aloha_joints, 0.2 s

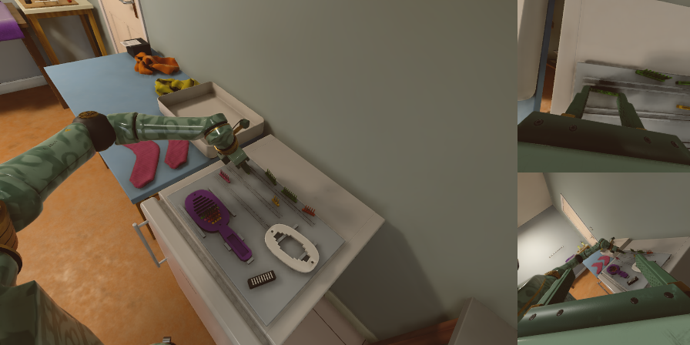R joints 21 56 20 128 -70 70 -29, 384 -195 335, 31 95 -5, 87 -30 -39, 110. L joints 80 59 -75 87 -138 78 12, 606 427 29, 45 3 -89, 6 -100 0, 50. Torso joints 277. Camera 300 -51 613, 42 53 -74, 84 -54 10
[1.394, 1.029, -1.301, 1.515, -2.406, 1.358, 0.202, 0.45, 0.370, 0.977, 0.346, 2.228, -1.229, 1.220, -0.510, 1.00, 0.277]

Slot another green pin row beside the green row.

[1.391, 1.030, -1.300, 1.517, -2.409, 1.354, 0.206, 0.38, 0.373, 0.978, 0.342, 2.227, -1.228, 1.220, -0.510, 1.00, 0.277]
